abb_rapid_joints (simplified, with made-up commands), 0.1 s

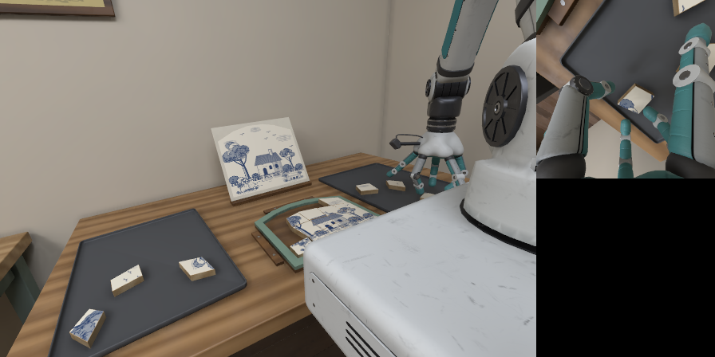R joints 47 24 120 1 36 49, 367 -325 59, 0 1 -100, -11 -99 -1, 60, tips 0 -38 147, 108 -35 133, 22 30 147, -22 31 146, -113 -37 129. Torso joints 692. Base. Camera -8 317 341, 86 -38 -34, -43 -90 -9
MoveAbsJ [46.9,24.1,120.0,0.6,36.3,49.0], v10, fine, tool0;
g_MoveTo 59.8;
Set_thumb [0.0,-38.0,146.8];
Set_index [108.5,-35.2,133.2];
Set_middle [22.4,30.4,146.8];
Set_ring [-22.2,30.8,146.5];
Set_little [-112.7,-36.6,129.0];
Set_torso [691.9];
Set_base [0.0,0.0,0.0];

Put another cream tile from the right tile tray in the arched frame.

MoveAbsJ [48.6,26.8,117.3,0.4,35.9,51.5], v200, fine, tool0;
g_MoveTo 60.0;
Set_thumb [0.0,-38.1,146.8];
Set_index [112.3,-36.2,129.3];
Set_middle [22.3,30.2,146.8];
Set_ring [-22.3,31.1,146.4];
Set_little [-112.4,-36.2,129.8];
Set_base [-0.1,-0.2,0.0];
